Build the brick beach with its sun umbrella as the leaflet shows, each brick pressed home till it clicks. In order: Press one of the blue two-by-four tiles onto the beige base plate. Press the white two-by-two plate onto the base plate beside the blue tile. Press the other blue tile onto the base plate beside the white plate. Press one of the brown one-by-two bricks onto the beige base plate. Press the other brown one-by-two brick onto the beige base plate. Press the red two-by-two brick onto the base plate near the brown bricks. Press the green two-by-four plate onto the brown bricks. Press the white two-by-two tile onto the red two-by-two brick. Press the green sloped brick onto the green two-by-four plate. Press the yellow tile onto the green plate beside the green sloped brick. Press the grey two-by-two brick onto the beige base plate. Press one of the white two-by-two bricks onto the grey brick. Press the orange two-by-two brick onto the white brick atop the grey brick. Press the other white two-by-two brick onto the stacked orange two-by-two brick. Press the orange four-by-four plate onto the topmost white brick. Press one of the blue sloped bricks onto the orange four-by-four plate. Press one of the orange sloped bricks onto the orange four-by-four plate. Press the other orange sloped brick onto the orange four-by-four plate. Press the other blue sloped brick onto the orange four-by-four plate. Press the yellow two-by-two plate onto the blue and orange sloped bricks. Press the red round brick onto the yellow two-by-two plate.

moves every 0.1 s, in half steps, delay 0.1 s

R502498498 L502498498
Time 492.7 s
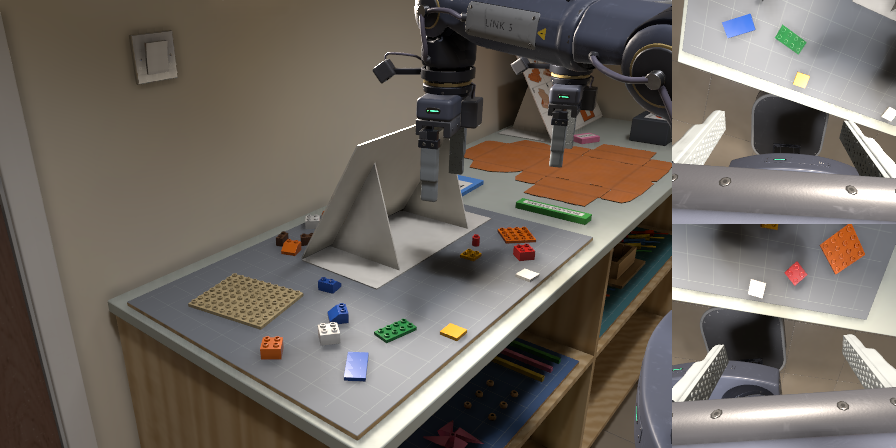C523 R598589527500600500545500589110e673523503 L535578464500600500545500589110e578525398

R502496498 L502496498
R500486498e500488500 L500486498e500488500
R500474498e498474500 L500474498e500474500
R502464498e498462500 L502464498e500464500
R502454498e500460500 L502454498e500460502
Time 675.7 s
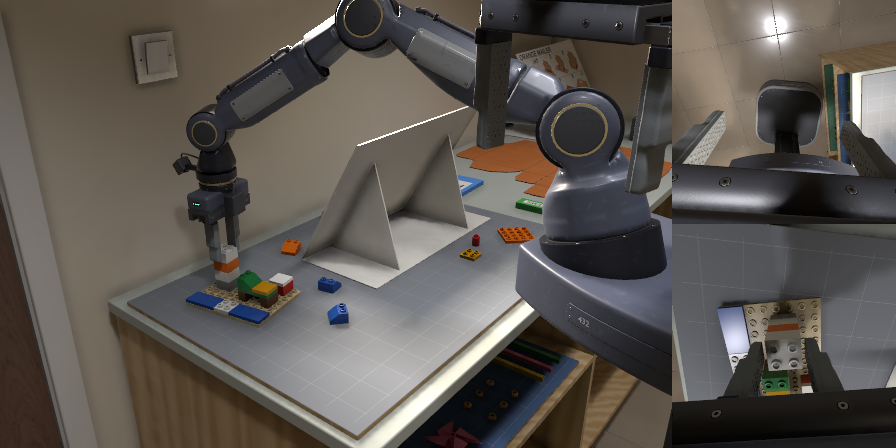C523 R447626513500600500551500586038e514526503 L536536356500600500445500583110e614483361

R506418498500500500539
R520394499500502500500e536442502
R538384498500506500500
R562386498500510500500
R582392495500514500500
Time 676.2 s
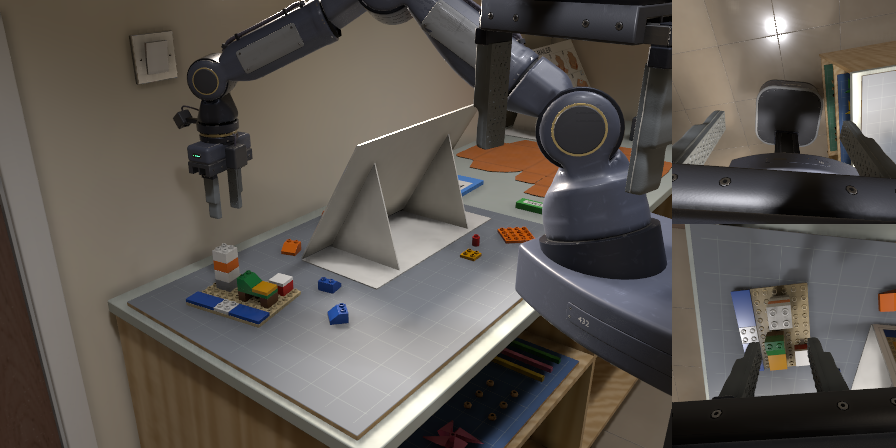C523 R449606513500600500552500585044e522512503 L536536356500600500445500583110e614483361

R592398495500516498500
R600400498498518498500
R604412502498518500500
R612422507500518500500
R618442511500520498500
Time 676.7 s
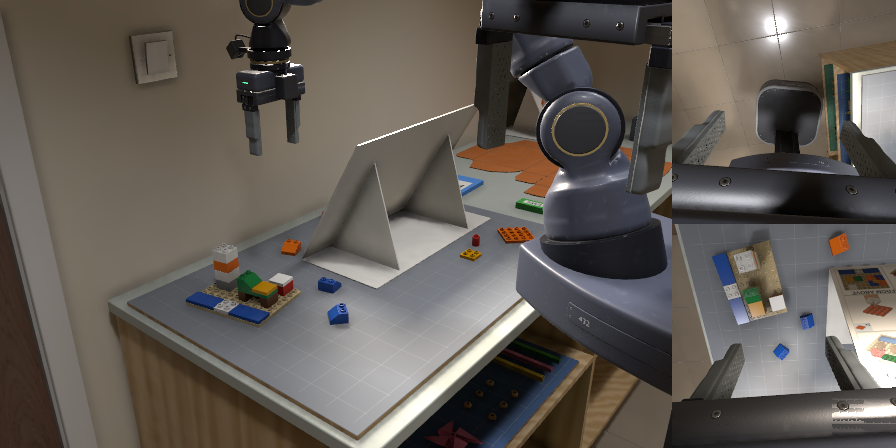C523 R475575512499600500565500576077e548489499 L536536356500600500445500583110e614483361

R621462513500522498500
R619482517498522498500
R619494523498522498500
R615502529500522500500
R614508533500522500500
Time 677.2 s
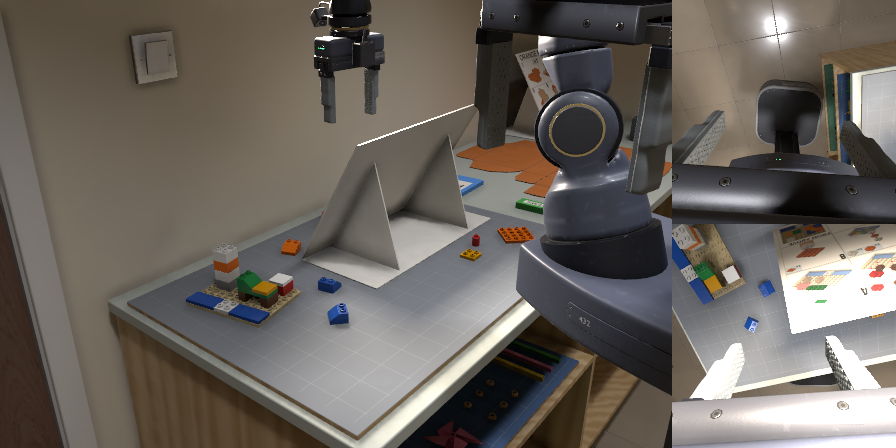C523 R507566516500600500579500561077e576478490 L536536356500600500445500583110e614483361

R614520535500522498500e549492457
R612534539500522498500
R606552542500522500500
R605570548500520500500
R599580550500520498500
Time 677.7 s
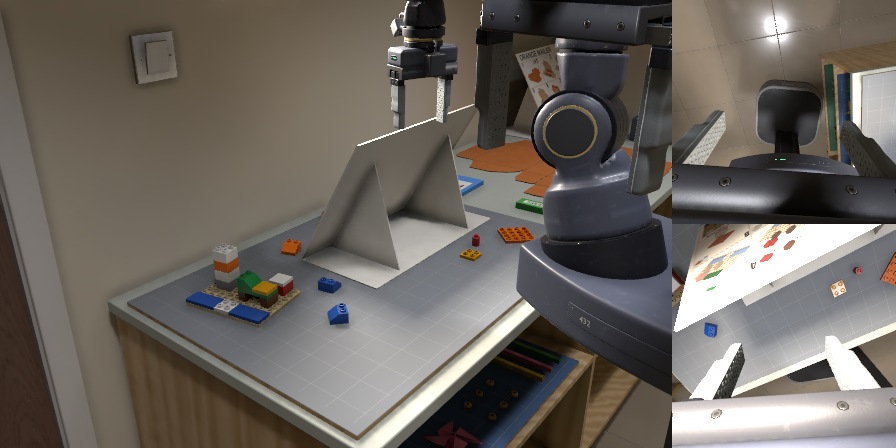C523 R538574526499600500590501543077e588476480 L536536356500600500445500583110e614483361

R597586552500520498500
R593586553500518500500
R591586555500518500500
R591588559502520498500
R590586565502520498500e390566608
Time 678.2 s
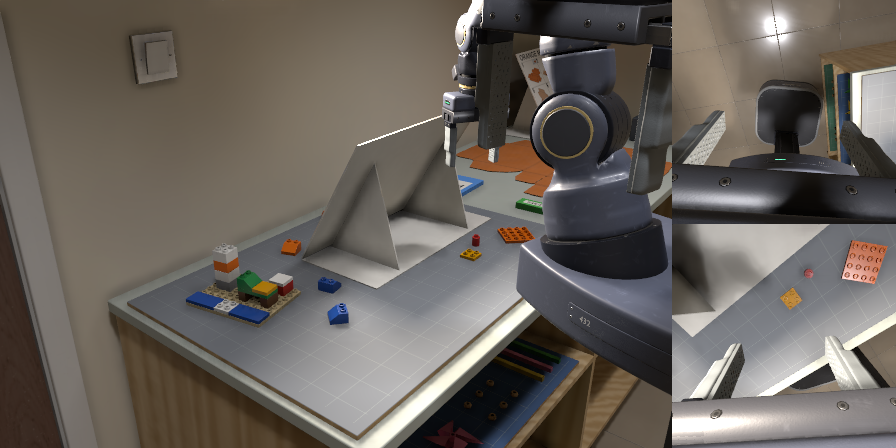C523 R563597540499600498596501526077e571479490 L536536356500600500445500583110e614483361

R586582567502518498500
R586586569502518500500
R576590565502516500500
R561586554502512500500
R538576536502508500500
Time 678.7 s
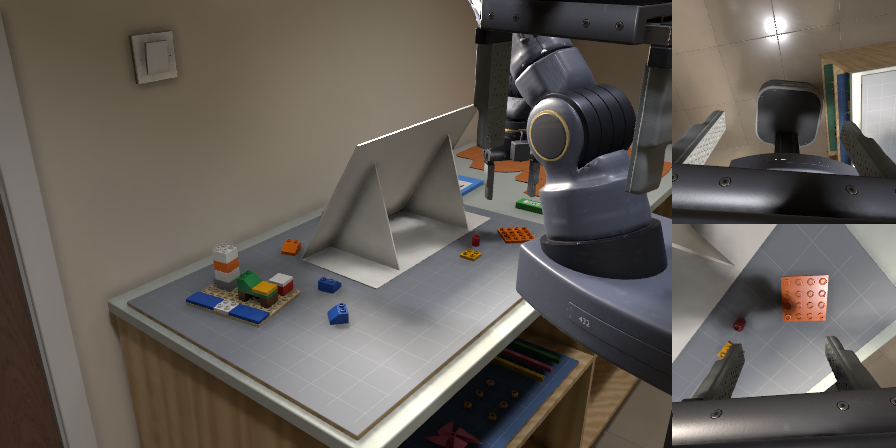C523 R587621558500600499600500509077e553502522 L536536356500600500445500583110e614483361

R517562519
R504542506
R500524500500500502500
R500510498
R500502500
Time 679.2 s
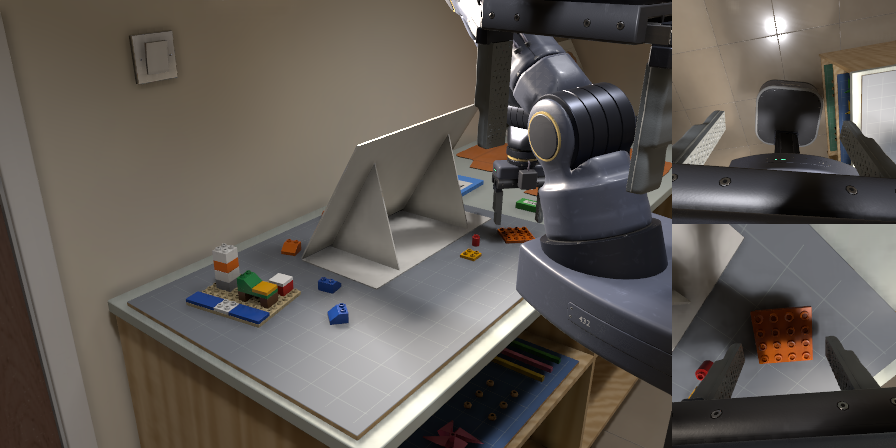C523 R592636563500600500600500505077e556515535 L536536356500600500445500583110e614483361

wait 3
R502498498
hold
hold
R500500498
hold
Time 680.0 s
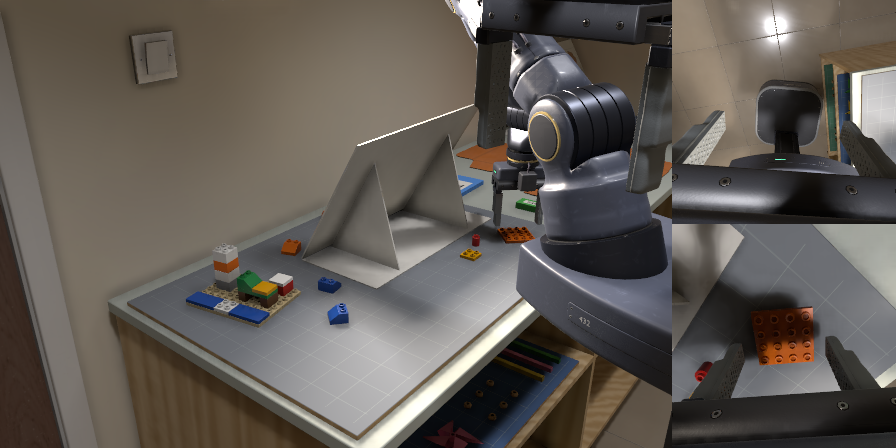C523 R592637563500600500600500505077e556515535 L536536356500600500445500583110e614483361

hold
R502498498
R502502498
R504512498
R504522498
R502530498
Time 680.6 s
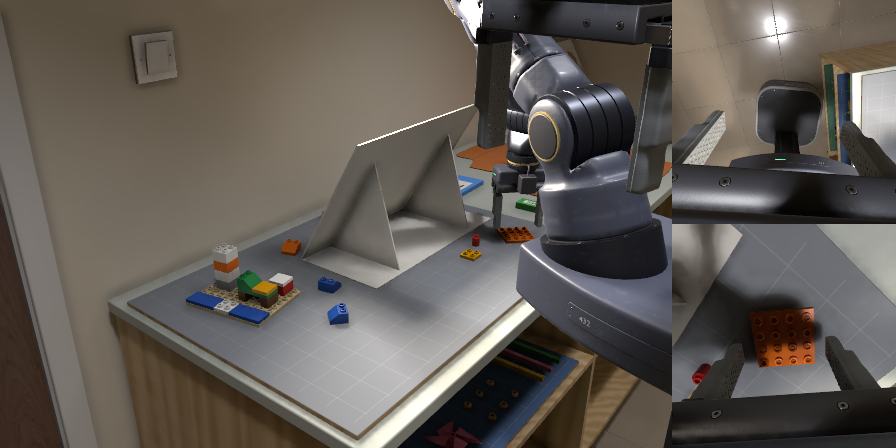C523 R592639563500600500600500505077e556516536 L536536356500600500445500583110e614483361

R502526500
R502516500
hold
hold
hold
R502500498500500500460
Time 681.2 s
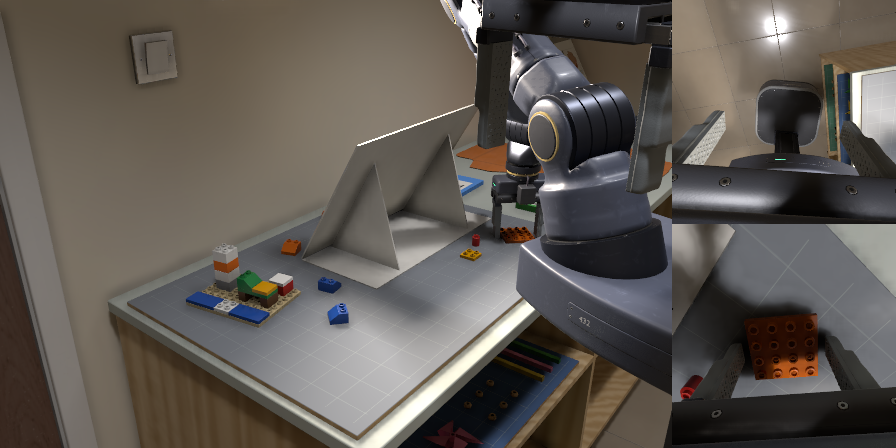C523 R592644563500600500600500505077e557520539 L536536356500600500445500583110e614483361

R500500500500500500460
R500498500500500500460
R502498498
R502498498500500500460
R502498498500500500490
R502500500500500500490
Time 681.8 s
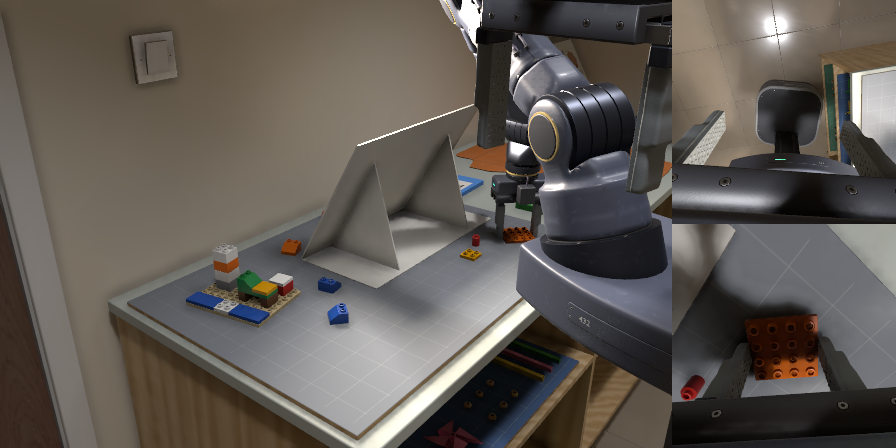C523 R592644563500600500600500505063e557520539 L536536356500600500445500583110e614483361

R502500498500500500490
hold
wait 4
R502488500
R502472500
R502446498
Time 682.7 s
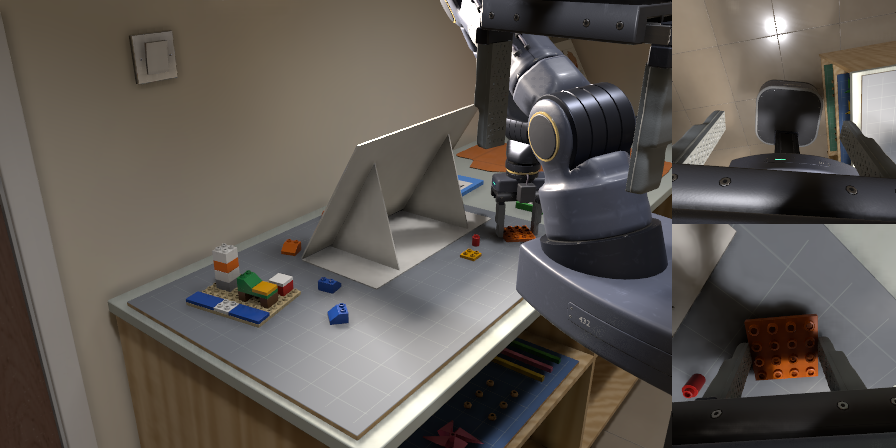C523 R592642563500600500600500505063e557519538 L536536356500600500445500583110e614483361

R500424498
R500404500
R500388500
R498382498
R490382493500498500500
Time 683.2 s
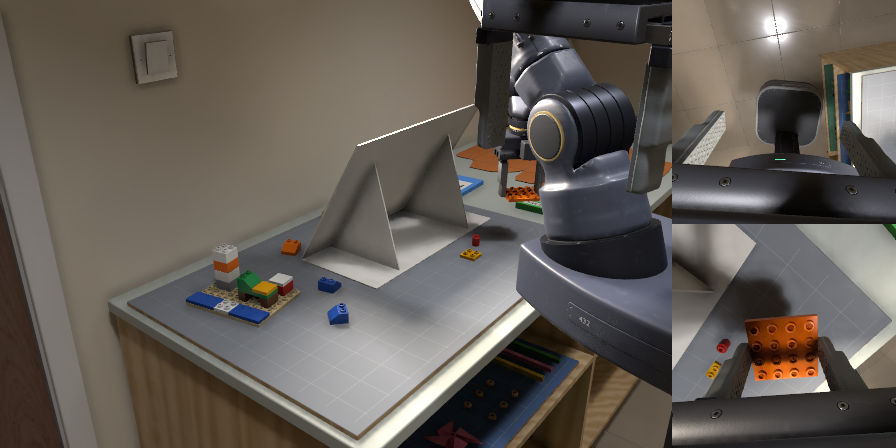C523 R592621563500600500600500505063e555504526 L536536356500600500445500583110e614483361

R469382486500494500500
R447388479500490500500
R429394474500486500500
R418402471498482500500
R414410469498482502500
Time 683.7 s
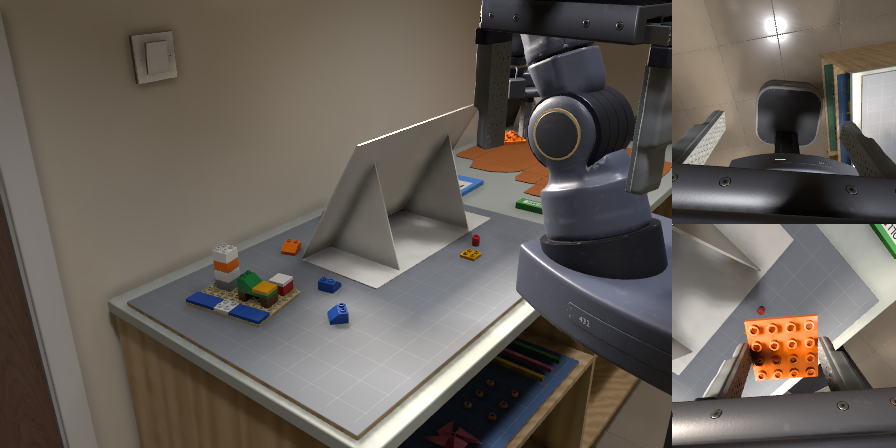C523 R578587558500600501599499514063e563484498 L536536356500600500445500583110e614483361

R410414469500482502500
R400424464500480500500
R394442462498478500500
R388464461498478502500
R388484461500478502500
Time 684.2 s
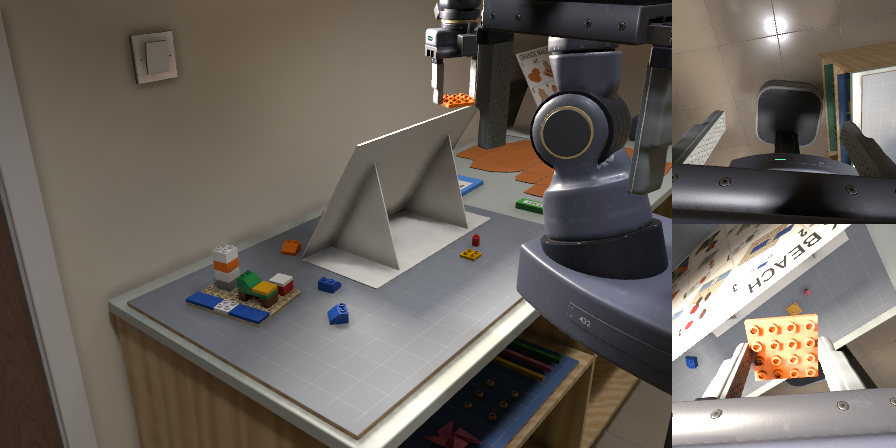C523 R551567548500600500595500532063e581477483 L536536356500600500445500583110e614483361

R390496462500478500500
R390500460500478500500
R392500462500478502500
R392500462498478502500
R390510460498478502500
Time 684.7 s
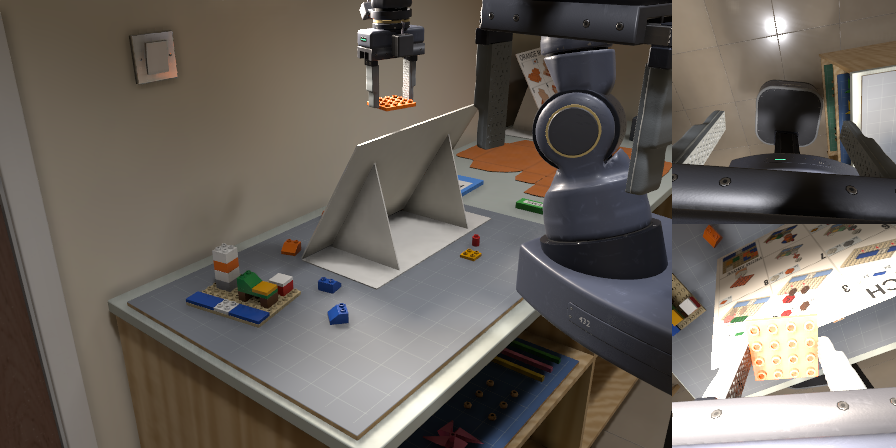C523 R523566539501600501587499549063e576478489 L536536356500600500445500583110e614483361

R392522462500478502500
R392538462500478502500
R394554462500478502500
R400568464500480502500
R402576466500480502500e413548523
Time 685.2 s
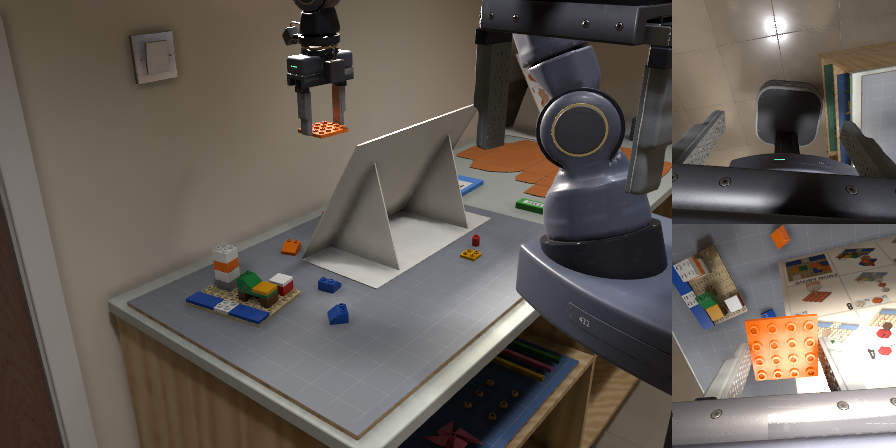C523 R489576527501600500573500568063e557485496 L535536356500600500445500583110e614483361

R404578466500480502500e411556521
R408578469502482502500e411562513
R408580467502480502500
R408580467500480502500
R412582469500482502500
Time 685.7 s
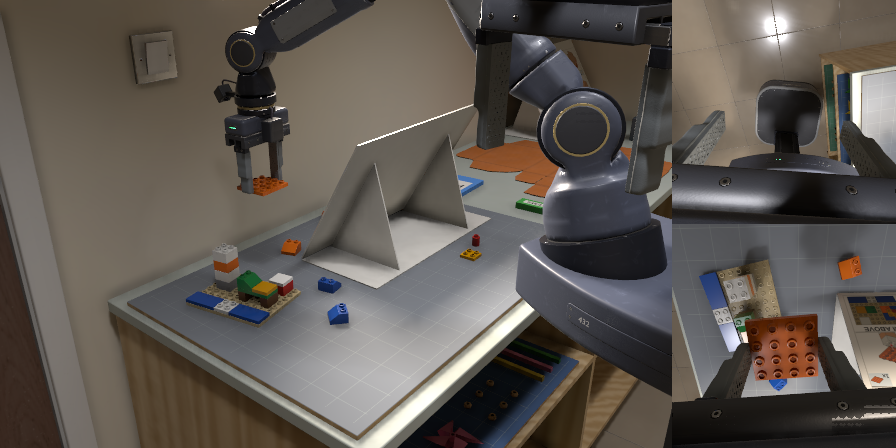C523 R465596519501600500561500579063e532501501 L536536356500600500445500583110e614483361

R425580476500486502500
R451568485500490502500
R474554492502494502500
R490534497
R500520500
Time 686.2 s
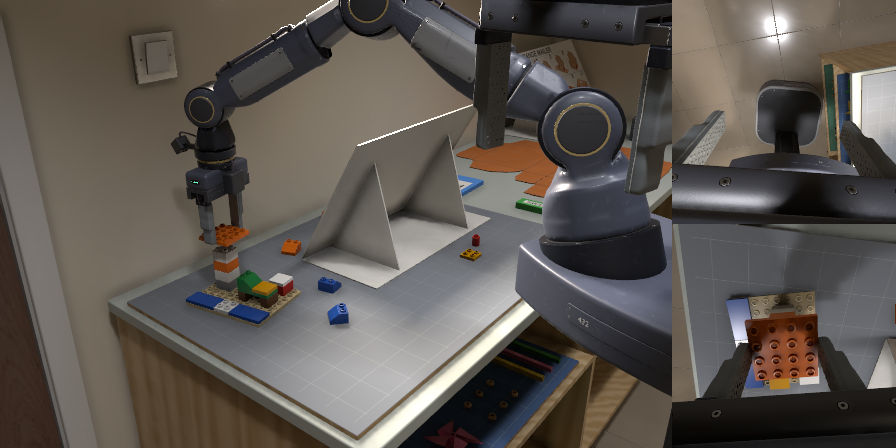C523 R447617513500600500551500586063e515520499 L535536356500600500445500583110e614483361

R504508500500500500500
hold
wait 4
R504496502
hold
hold
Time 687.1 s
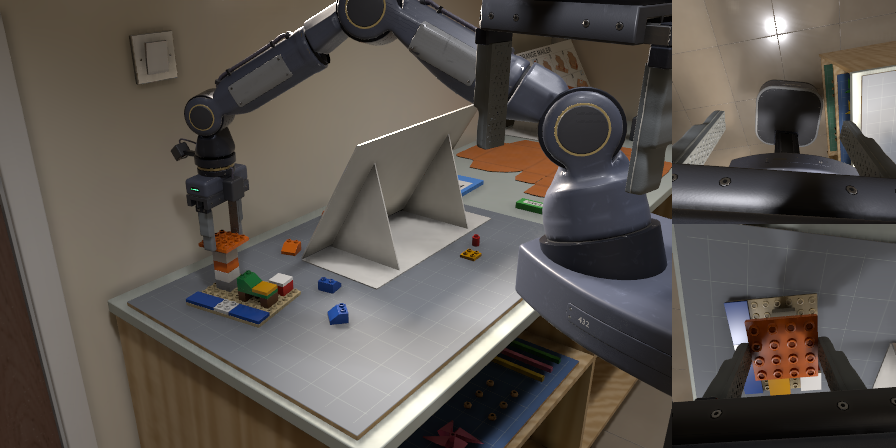C523 R447620513500600500551500586063e514522499 L536536356500600500445500583110e614483361

hold
R502506498
R504514500
R502510502
R502502502
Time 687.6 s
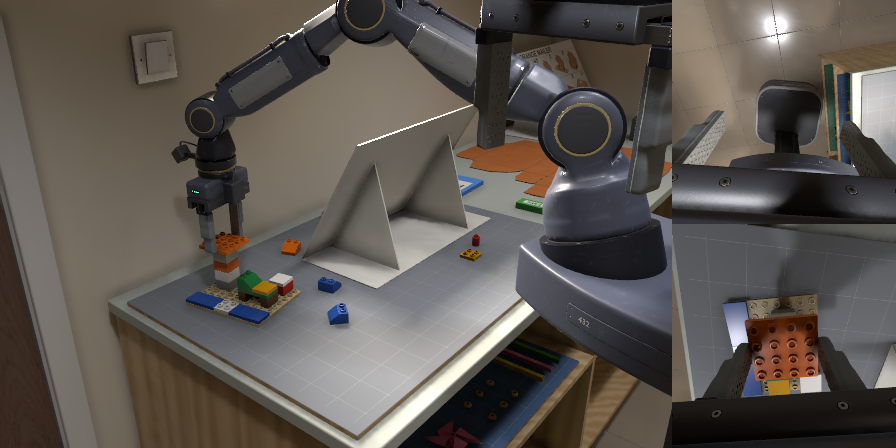C523 R447622513500600500551500586063e514523500 L536536356500600500445500583110e614483361

R500500500
R500502500
R502502498
R504500498
R504502498
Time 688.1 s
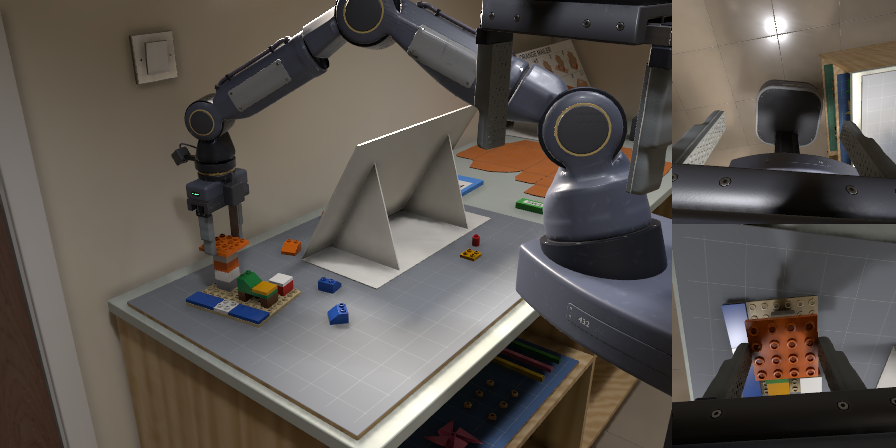C523 R447622513500600500551500586063e513523500 L536536356500600500445500583110e614483361

R504506500
R504514500
R504522500
R504520500
hold
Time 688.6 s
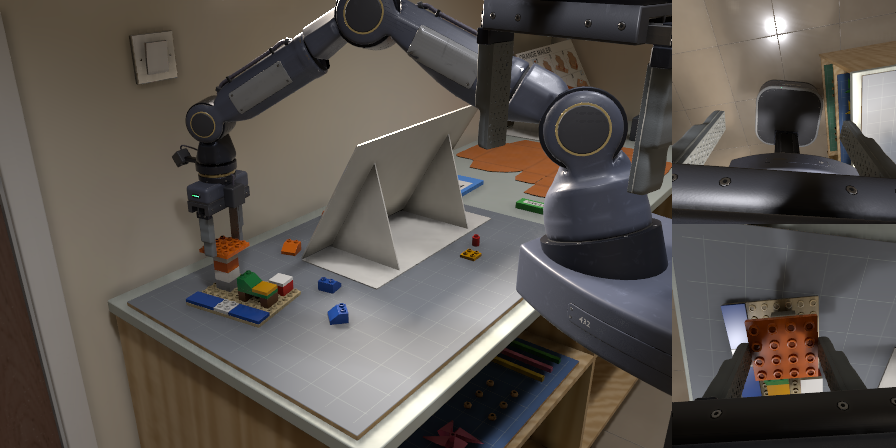C523 R447623513500600500551500586063e513524500 L536536356500600500445500583110e614483361

hold
R504508500500498500510
R504500500500498498507
R504498500
R504498500500500500500
hold
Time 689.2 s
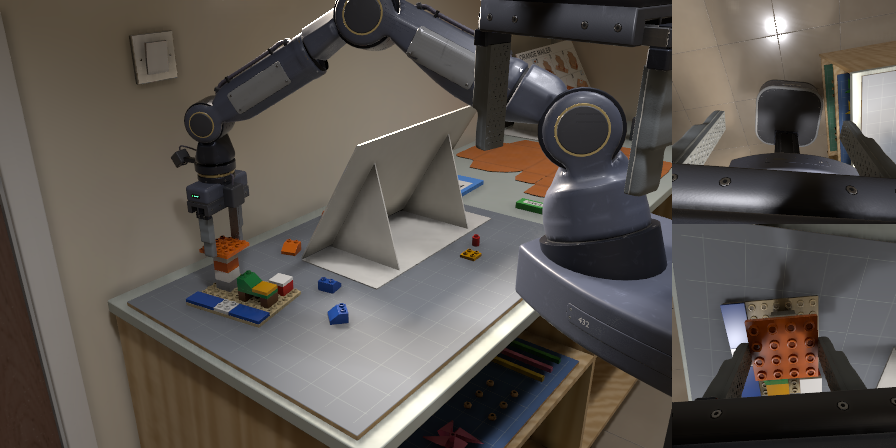C523 R447623513501600500550500586063e513524499 L535536356500600500445500583110e614483361

R502494500
R502484500
R504472498500500502476
R506460498500504502500
R512456499502510502500
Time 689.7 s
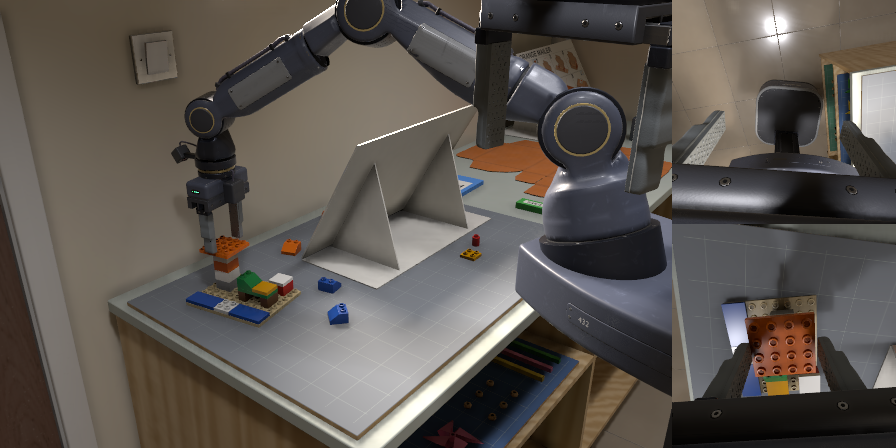C523 R447620513500600500550500586056e514522500 L535536356500600500445500583110e614483361

R526470498504524504500
R544486499506540508500
R556494499509552511500
R566496498511560511500
R568498496514564509500
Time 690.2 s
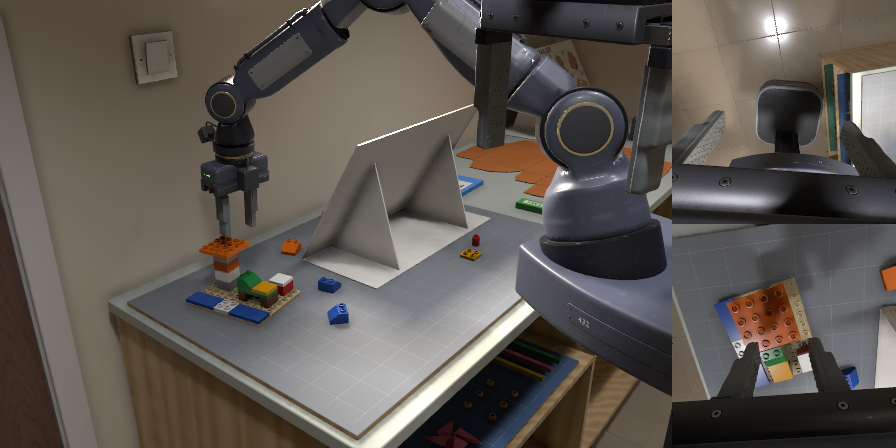C523 R455614513495600506573500568046e521510496 L536536356500600500445500583110e614483361

R568498496516564507500
R568500496516566505500e514470459
R568504498516566505500
R568516498516566503500
R568530496516566499500
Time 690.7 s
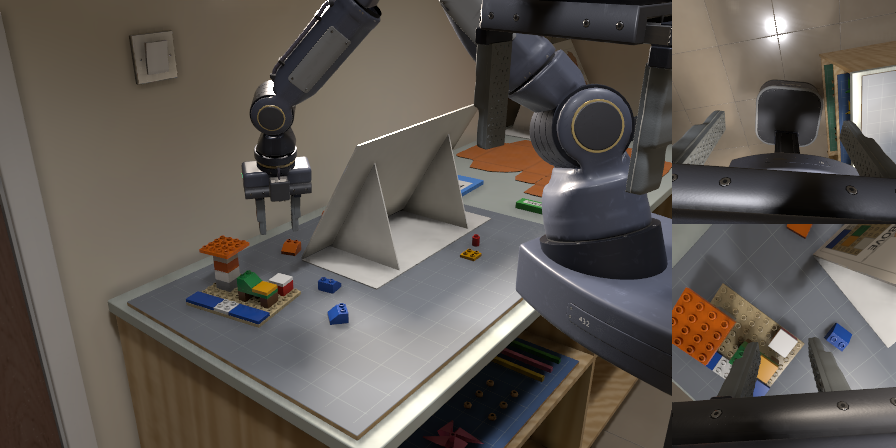C523 R472614512496598521598500520046e527499485 L536536356500600500445500583110e614483361

R568544498516564497500
R562552498516560497500
R552554497512550495500
R536550498508534496500
R520536501504518498500
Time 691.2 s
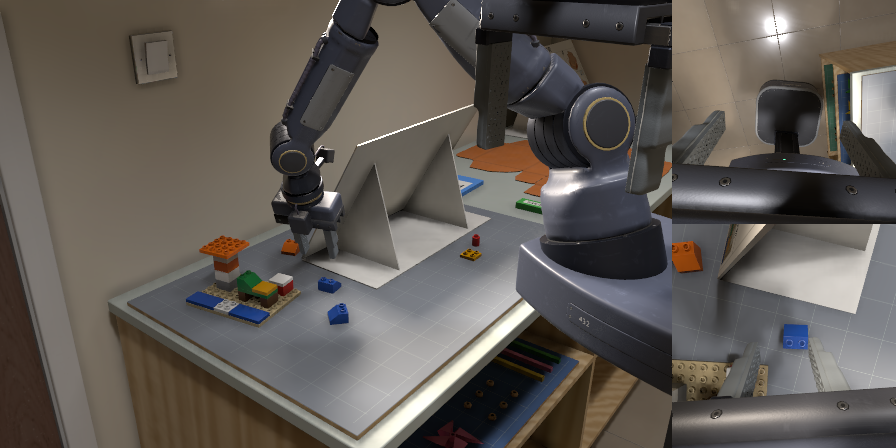C523 R490627511516593533591500458046e518506471 L536536356500600500445500583110e614483361

R510522501
R504510498500502500500
hold
hold
hold
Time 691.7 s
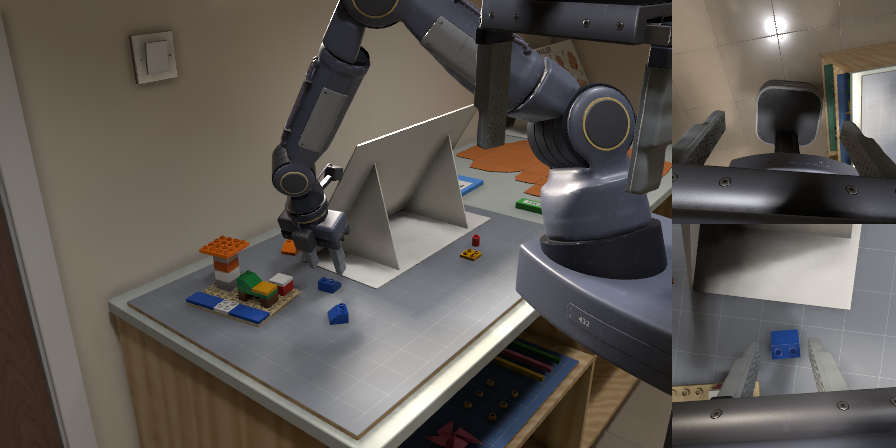C523 R493633511520592534587500450046e514511470 L536536356500600500445500583110e614483361

R502508498
R502520498
R502532498500502500500
R502534500
R502524500
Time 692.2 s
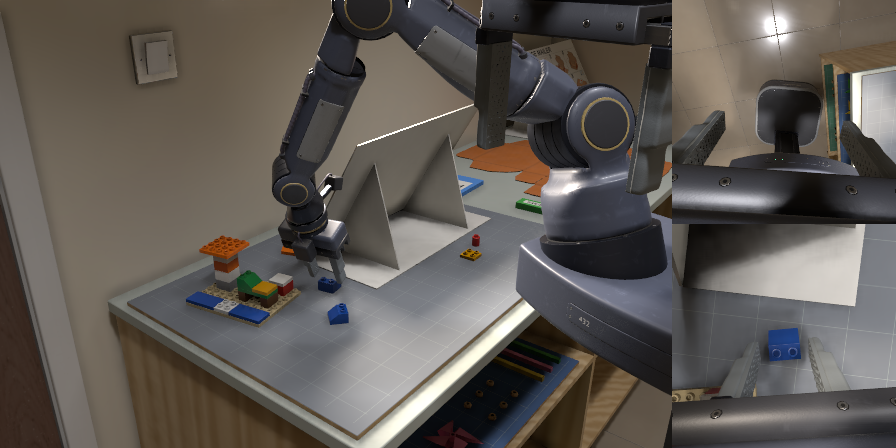C523 R493638511520592534586500450046e512515469 L536536356500600500445500583110e614483361

R502512498
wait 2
R502498500500500500460
R502498500500500500460
R502498500500500502460
hold
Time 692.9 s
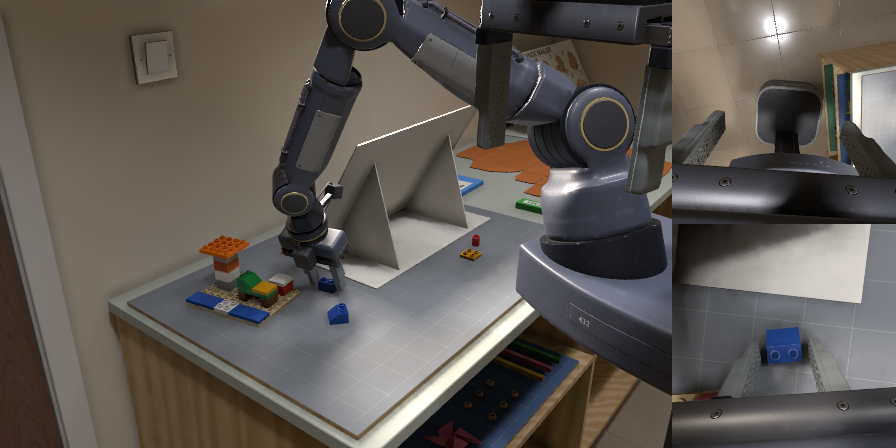C523 R493641511520592534586500450046e510518469 L536536356500600500445500583110e614483361

R504496500500500500464
hold
R502498500
hold
hold
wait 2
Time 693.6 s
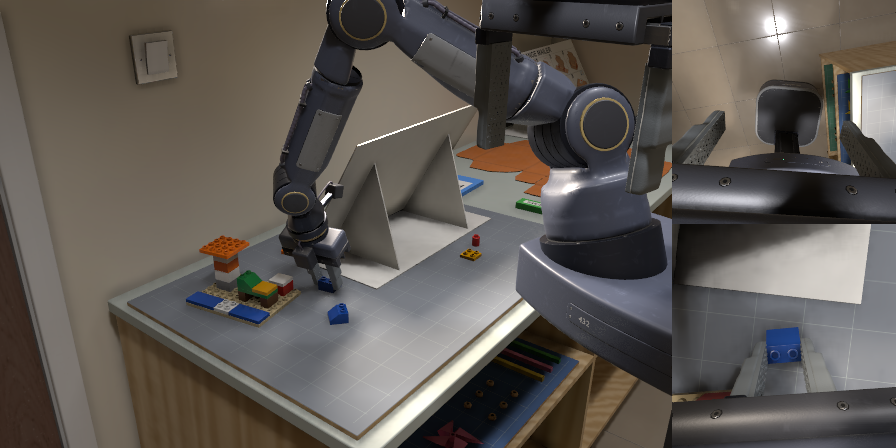C523 R493641511520592533586500450030e510518469 L536536356500600500445500583110e614483361

R502488498
R500474498500496500500
R488452499500486500500
R474434500500476500500
R458422500500460500500e538448508
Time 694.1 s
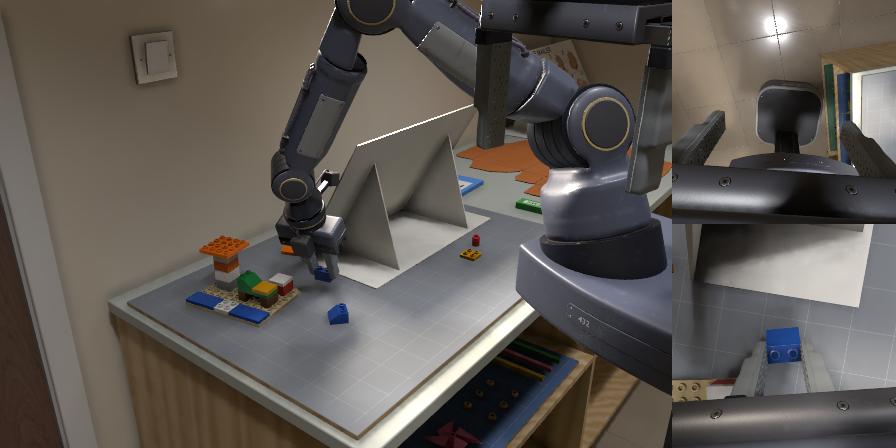C523 R491636511518592534589500454030e513513469 L536536356500600500445500583110e614483361

R440418501500446500500e541448514
R432420500502438500500e539456518
R426428500502432500500e535466522
R426448500500432500500
R426468500500434502500
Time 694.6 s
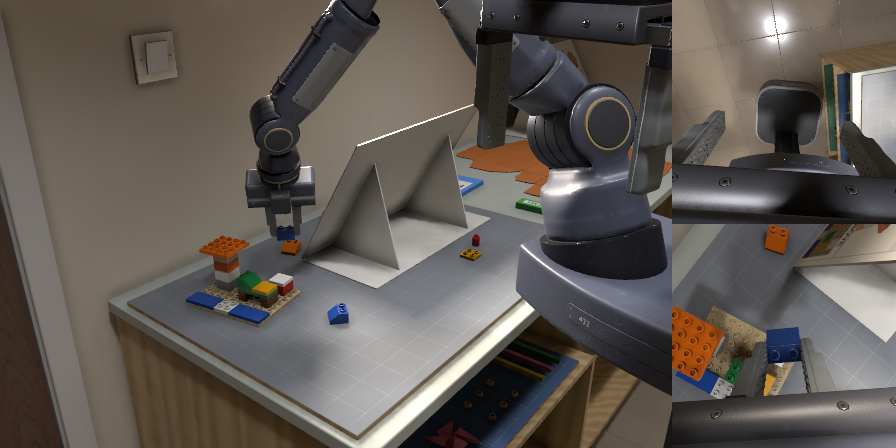C523 R473614511497592539600499510030e523500473 L536536356500600500445500583110e614483361

R424484500500432502500
R428494500500432500500
R426498500500432500500
R430502500500434502500
R440510501500442502500
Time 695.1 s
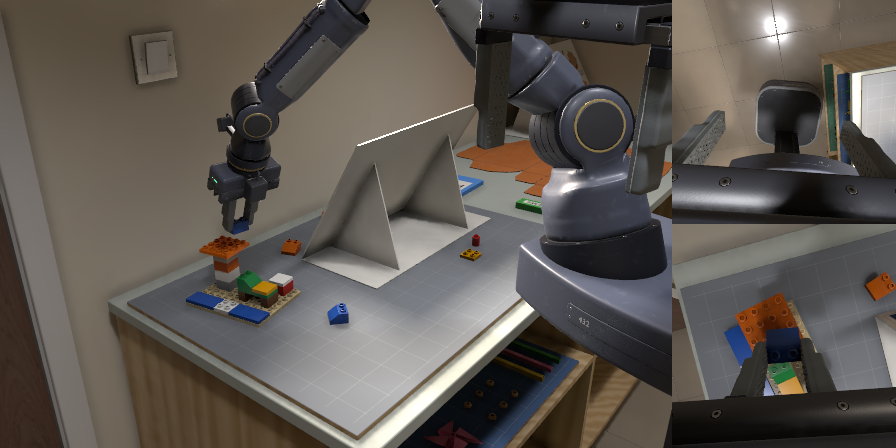C523 R452611511474592529574499568030e523502483 L536536356500600500445500583110e614483361

R456518499500456500500
R472520498500472500500
R486516499500486502500
hold
hold
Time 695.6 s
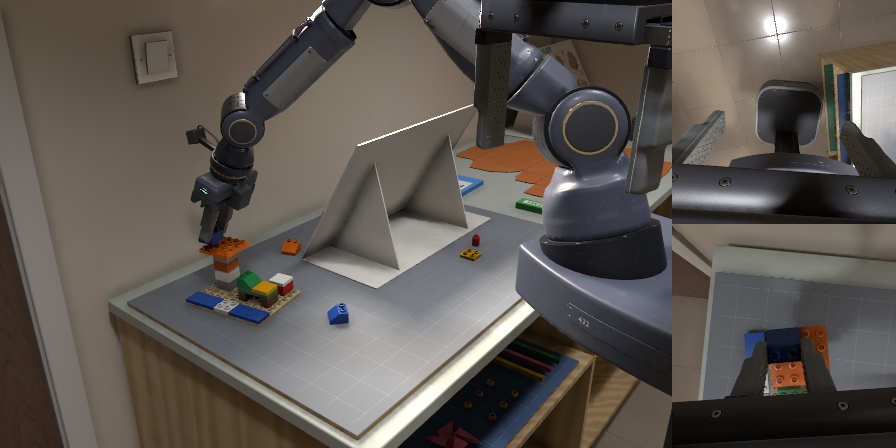C523 R442616511466592520551500586030e520509492 L536536356500600500445500583110e614483361

hold
R504508498
R502516498
R502512500
R500502502
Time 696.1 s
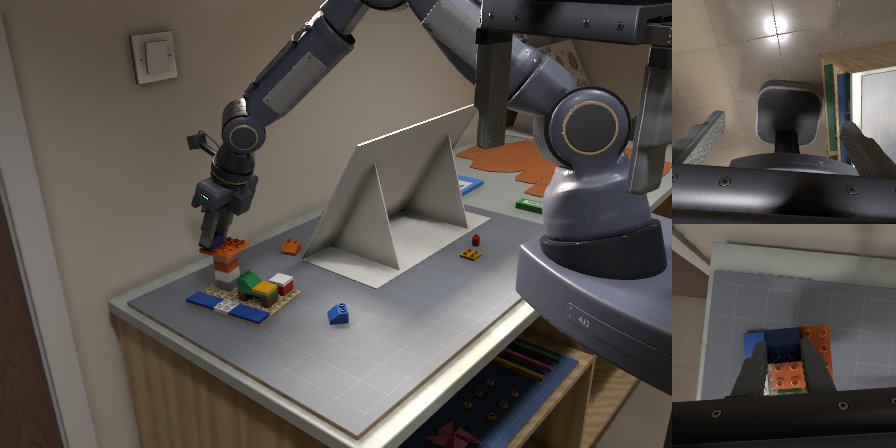C523 R442618511466592520551500586030e519510492 L536536356500600500445500583110e614483361

R500500502
R500500500
R502502498
R504502496
R504504498
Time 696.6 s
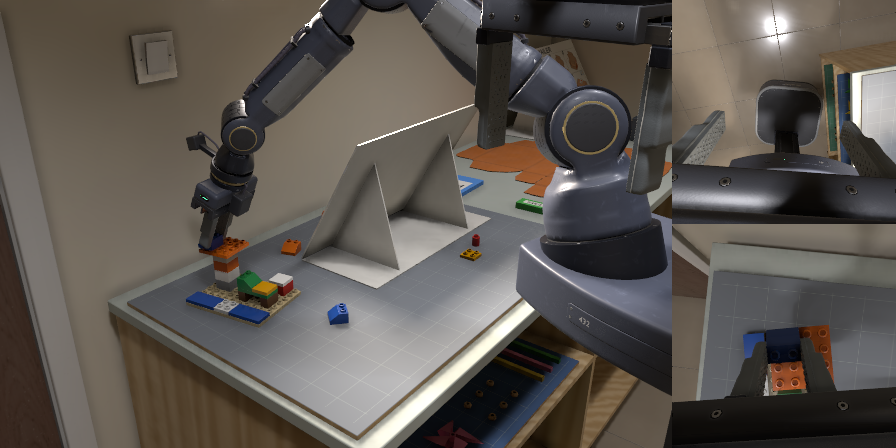C523 R442618511466592520551500586030e519510492 L536536356500600500445500583110e614483361

R504508500
R504516500498498498500
R504522500
R504520500
hold
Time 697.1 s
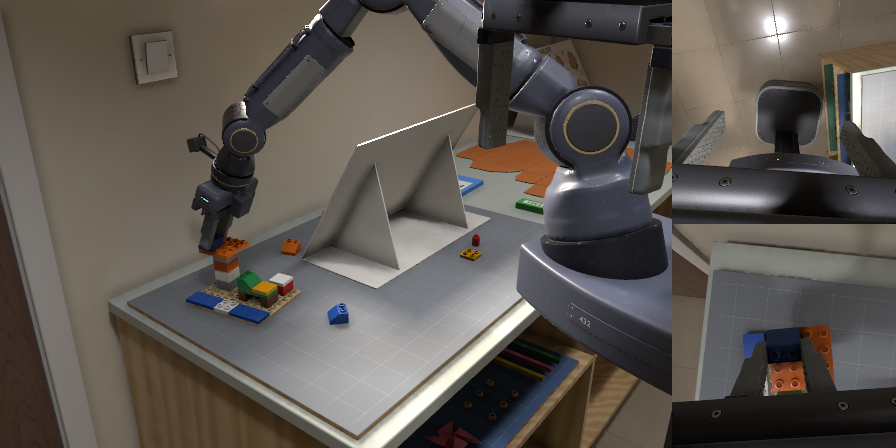C523 R442619511466592520550500586030e518511492 L536536356500600500445500583110e614483361

hold
hold
R504522500
R504524500
R504526500
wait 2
R504512500498500498510
R504500500498500498508
R504498500
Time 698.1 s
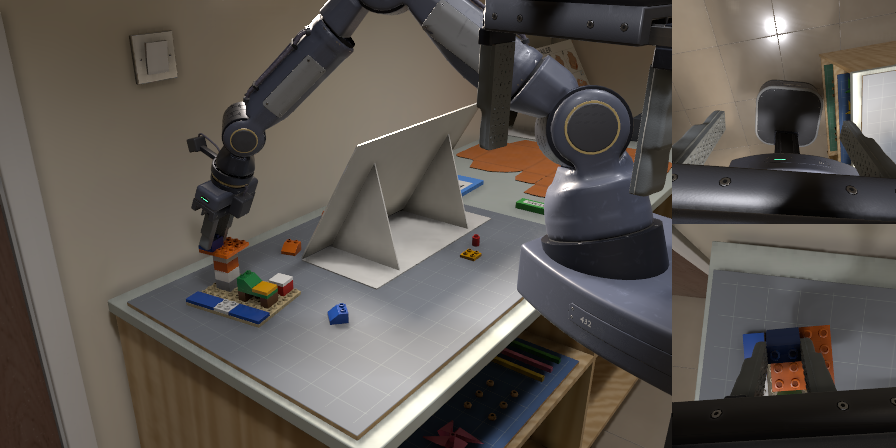C523 R442619511466592520550500586030e518511492 L536536355500600500445500583110e614483361

R502496500
hold
R504492498
R504486498
R504474500
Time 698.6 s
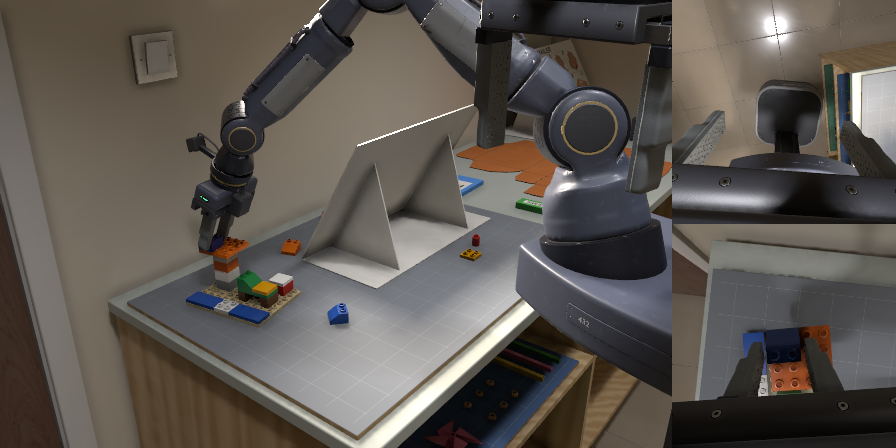C523 R442619511467592519550500586038e519511492 L536536356500600500445500583110e614483361

R506456502500504500500
R510444509500510498507
R521452523496524494500
R530468538492538492500
R539486550491550489500
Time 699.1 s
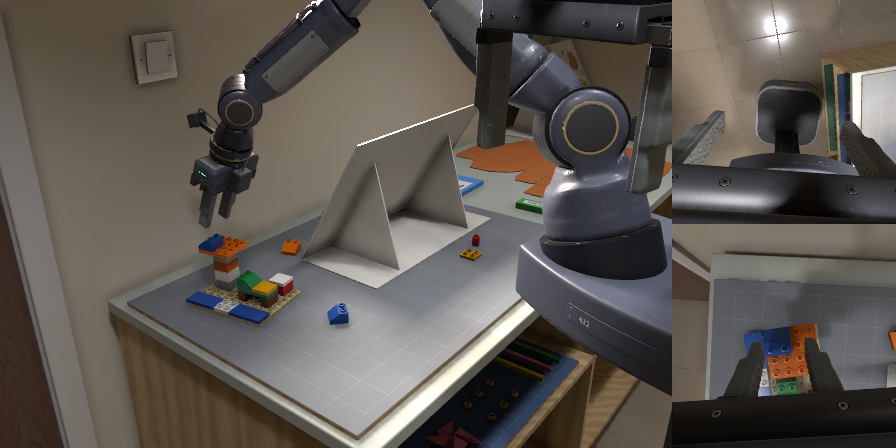C523 R444608513470593521558500581038e523505492 L536536356500600500445500583110e614483361

R545494559489558489500
R549500561486562491500e499512522
R549506561486560491500e498516528
R549520561484560493500
R549536561484562495500
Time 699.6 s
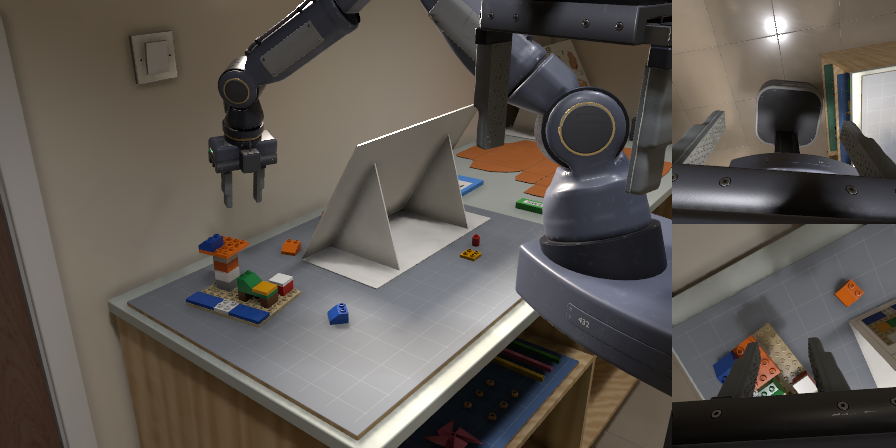C523 R456607529491598520592500540045e524507497 L536536356500600500445500583110e614483361

R551550561484562497500
R549558559482560499500
R545562559484556501500
R541564554486552503500
R532558538490538503500
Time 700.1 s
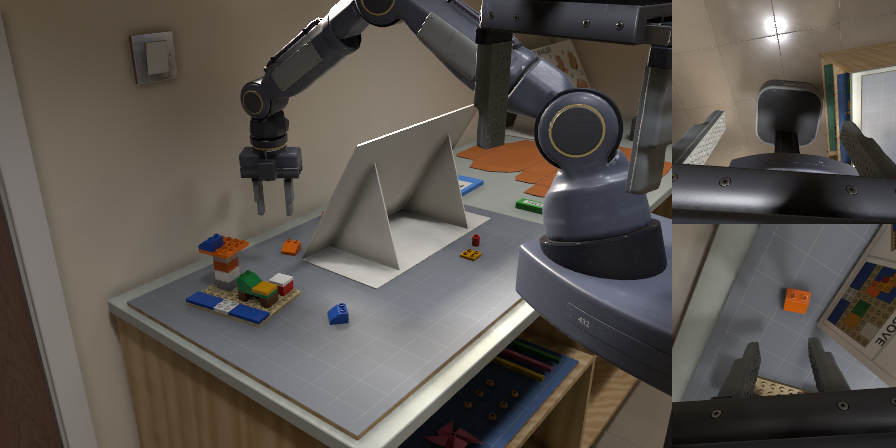C523 R468622546502600506599499483045e521517507 L536536356500600500445500583110e614483361

R523550525494526504500
R513536511498514502500
R506518502
R502506500
R502500500
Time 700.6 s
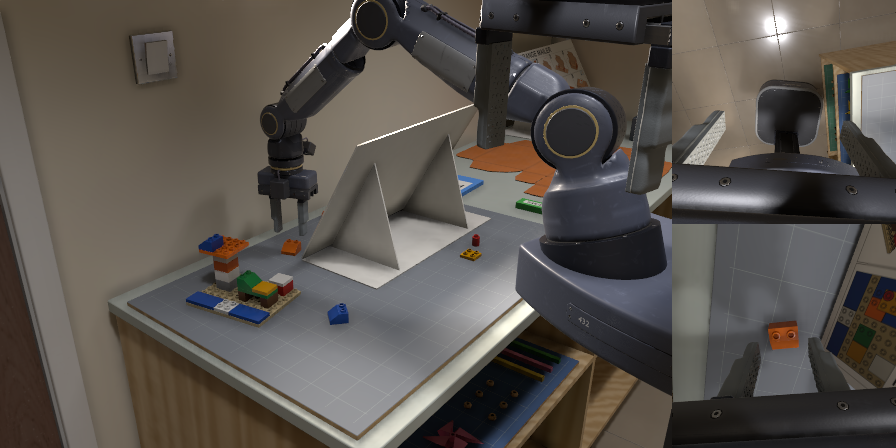C523 R473634552501600500592499462045e520525513 L536536356500600500445500583110e614483361

hold
hold
R502508498
R502522498500498500500
R504532498
R504534500
